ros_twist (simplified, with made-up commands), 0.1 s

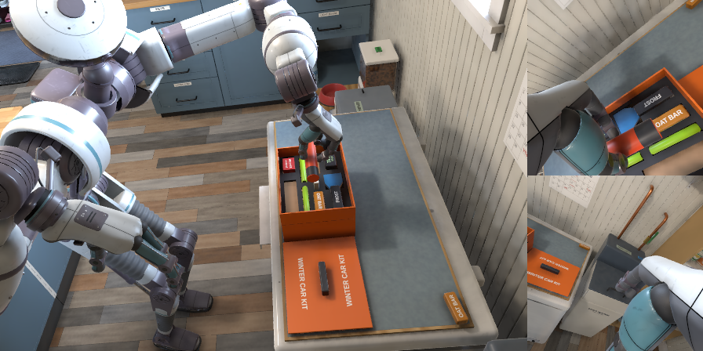R 426 -503 417, 0 -1 -100, 100 0 0, 119, tips 21 -14 152, 30 130 154, 6 130 155. L 659 35 198, -37 2 -93, -90 -25 36, 13, tips 21 -34 153, 23 -80 154, 9 -55 79. Base. Camera 801 -865 1018, -22 69 -69, 97 19 -13

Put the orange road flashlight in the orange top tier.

right_twist: {linear: {x: 0.000, y: 0.000, z: 0.000}, angular: {x: 0.00, y: 0.00, z: 0.00}}
right_gripper: {position: 0.119}
right_thumb: {thumb_x: 0.000, thumb_y: 0.000, thumb_z: 0.000}
right_index: {index_x: 0.000, index_y: 0.000, index_z: 0.000}
right_middle: {middle_x: 0.000, middle_y: 0.000, middle_z: 0.000}
left_twist: {linear: {x: -0.120, y: -0.181, z: -0.055}, angular: {x: 0.07, y: 0.03, z: 0.00}}
left_gripper: {position: 0.000}
left_thumb: {thumb_x: 0.000, thumb_y: 0.000, thumb_z: 0.000}
left_index: {index_x: 0.000, index_y: 0.000, index_z: 0.000}
left_middle: {middle_x: 0.000, middle_y: 0.000, middle_z: 0.000}
cmd_vel: {linear: {x: 0.000, y: 0.000}, angular: {z: 0.00}}
